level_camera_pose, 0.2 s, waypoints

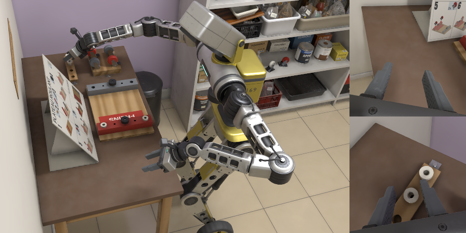R -426 1285 1704, -61 73 30, 44 0 90, 40. L -3 1200 982, -78 61 12, 15 0 99, 50. Base. Camera 2169, 6 70 72, 100 -8 0
R394821676439573530544500590040 L499800495422561512515500599050 B500500500

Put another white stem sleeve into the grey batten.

R394825676439573530543500590040 L499800496423562512515500599050
